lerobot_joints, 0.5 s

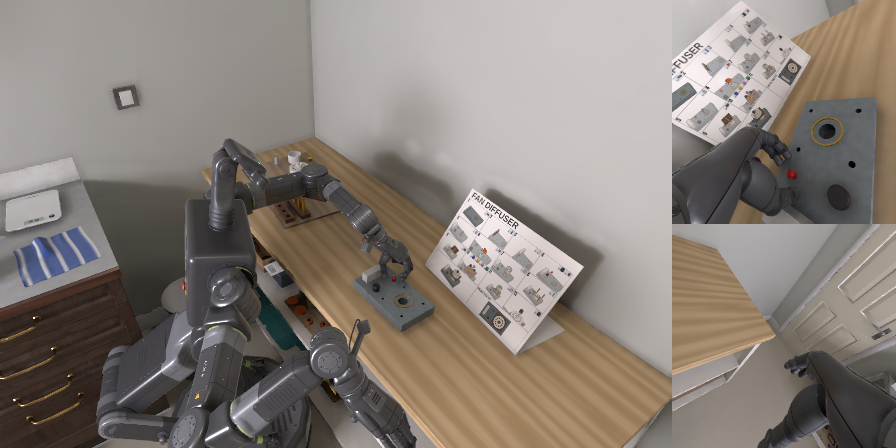R joints 119 111 -72 114 -109 97 -141, 301 -604 182, 0 0 -100, 70 -72 0, 96, tips 15 -12 123, 21 106 124, 4 106 125, -13 107 122, -28 104 102. L joints 101 14 -86 93 59 -74 59, 553 -69 56, 0 0 -100, -91 41 0, 37, tips 15 -21 125, 24 -73 126, 6 -71 125, -10 -40 62, -21 -39 56. Torso joints 162. Base. Camera 91 -1040 1033, 22 78 -59, 96 -28 -1
{"right_j1.pos": 119.1, "right_j2.pos": 111.4, "right_j3.pos": -71.9, "right_j4.pos": 113.7, "right_j5.pos": -108.9, "right_j6.pos": 97.4, "right_j7.pos": -140.7, "right_grip.pos": 100, "right_thumb_x.pos": 15.0, "right_thumb_y.pos": -12.0, "right_thumb_z.pos": 123.1, "right_index_x.pos": 21.1, "right_index_y.pos": 105.7, "right_index_z.pos": 124.2, "right_middle_x.pos": 4.0, "right_middle_y.pos": 106.3, "right_middle_z.pos": 125.3, "right_ring_x.pos": -12.5, "right_ring_y.pos": 106.7, "right_ring_z.pos": 121.6, "right_little_x.pos": -28.1, "right_little_y.pos": 104.4, "right_little_z.pos": 102.2, "left_j1.pos": 100.7, "left_j2.pos": 13.9, "left_j3.pos": -85.5, "left_j4.pos": 93.4, "left_j5.pos": 58.8, "left_j6.pos": -73.7, "left_j7.pos": 58.8, "left_grip.pos": 38, "left_thumb_x.pos": 14.9, "left_thumb_y.pos": -20.6, "left_thumb_z.pos": 124.9, "left_index_x.pos": 24.4, "left_index_y.pos": -73.1, "left_index_z.pos": 126.3, "left_middle_x.pos": 6.3, "left_middle_y.pos": -71.5, "left_middle_z.pos": 125.2, "left_ring_x.pos": -10.0, "left_ring_y.pos": -40.1, "left_ring_z.pos": 62.5, "left_little_x.pos": -21.4, "left_little_y.pos": -39.4, "left_little_z.pos": 55.9, "t1.pos": 162.2, "forward.pos": 0.0, "left.pos": 0.0, "turn_left.pos": 0.0}

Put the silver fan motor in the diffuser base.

{"right_j1.pos": 119.0, "right_j2.pos": 111.4, "right_j3.pos": -72.3, "right_j4.pos": 114.0, "right_j5.pos": -109.0, "right_j6.pos": 97.1, "right_j7.pos": -140.3, "right_grip.pos": 100, "right_thumb_x.pos": 14.9, "right_thumb_y.pos": -12.0, "right_thumb_z.pos": 123.1, "right_index_x.pos": 21.1, "right_index_y.pos": 105.6, "right_index_z.pos": 124.3, "right_middle_x.pos": 3.9, "right_middle_y.pos": 106.3, "right_middle_z.pos": 125.3, "right_ring_x.pos": -12.6, "right_ring_y.pos": 106.7, "right_ring_z.pos": 121.6, "right_little_x.pos": -28.2, "right_little_y.pos": 104.3, "right_little_z.pos": 102.2, "left_j1.pos": 104.3, "left_j2.pos": 20.5, "left_j3.pos": -83.7, "left_j4.pos": 100.1, "left_j5.pos": 62.5, "left_j6.pos": -77.8, "left_j7.pos": 61.1, "left_grip.pos": 55, "left_thumb_x.pos": 14.9, "left_thumb_y.pos": -12.6, "left_thumb_z.pos": 123.9, "left_index_x.pos": 23.4, "left_index_y.pos": -81.1, "left_index_z.pos": 125.3, "left_middle_x.pos": 6.3, "left_middle_y.pos": -81.5, "left_middle_z.pos": 125.2, "left_ring_x.pos": -9.7, "left_ring_y.pos": -40.1, "left_ring_z.pos": 65.7, "left_little_x.pos": -21.4, "left_little_y.pos": -39.4, "left_little_z.pos": 57.9, "t1.pos": 164.4, "forward.pos": 0.1, "left.pos": -0.1, "turn_left.pos": 0.0}
